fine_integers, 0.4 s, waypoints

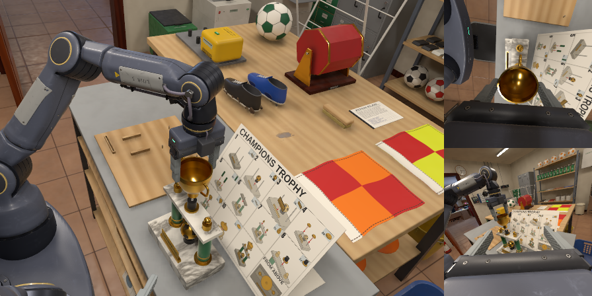R 284 -344 357, 75 66 -7, 65 -75 -12, 110. L 445 -56 309, -1 0 -100, 100 5 -1, 84. Base. Camera 155 -562 876, 44 62 -65, 86 -50 10
28371,-34419,35737,-18740,-5793,-16641,11000,44465,-5553,30867,-21600,-22698,16,8365,0,0,0

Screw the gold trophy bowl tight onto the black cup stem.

28354,-34452,35730,-18741,-5805,-16645,11000,44463,-5358,30903,-21502,-22779,31,7375,0,-4,-3
